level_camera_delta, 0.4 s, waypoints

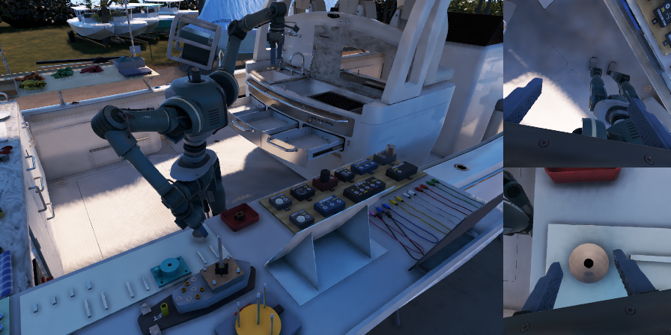R -202 809 926, 27 91 30, 75 0 -67, 66. L 115 330 1574, 0 100 0, -31 0 -95, 110. Base. Camera 865, 0 51 86, 100 0 0

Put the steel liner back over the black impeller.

R500527499500500500500 L500500500 B500500500
